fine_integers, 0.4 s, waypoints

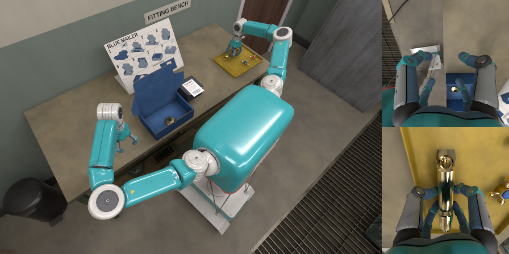R 468 -588 862, 1 1 -100, -62 79 0, 31, tips 0 -21 123, 24 0 122, 0 24 123, -21 0 122. L 361 379 1019, 1 1 -100, 80 60 1, 68, tips 0 41 123, 40 0 123, 0 -40 123, -40 0 123. Base. Camera -107 496 1820, 33 -40 -85, -73 -68 3
46767,-58834,86236,-10193,29550,54,3105,0,-2054,12268,2360,0,12236,0,2391,12271,-2139,0,12247,36097,37851,101916,13967,28136,203,6803,0,4094,12328,4049,0,12321,0,-4049,12295,-4048,0,12292,0,0,0

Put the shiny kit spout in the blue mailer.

46740,-58791,95933,-10182,29517,34,1619,0,307,10851,-756,0,10308,0,-1043,10131,1061,0,10144,36054,37912,101913,13963,28128,200,6869,0,4108,12327,4111,0,12359,0,-4110,12294,-4109,0,12291,-1,1,-6
